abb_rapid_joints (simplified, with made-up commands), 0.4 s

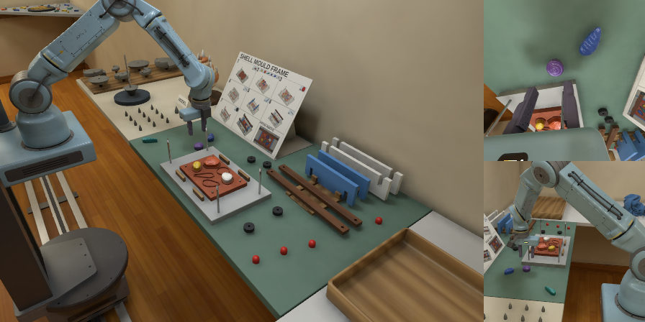R joints 9 48 -30 98 21 51 20, 532 -258 80, 0 2 -100, 100 0 0, 42. Torso joints 511. Base. Camera 13 -1243 657, 48 68 -55, 82 -58 0
MoveAbsJ [9.1,48.4,-30.2,97.8,20.5,51.3,20.2], v10, fine, tool0;
g_MoveTo 42.4;
Set_torso [510.8];
Set_base [0.0,0.0,0.0];

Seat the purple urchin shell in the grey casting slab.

MoveAbsJ [9.8,50.5,-28.9,98.0,22.7,48.5,20.1], v50, fine, tool0;
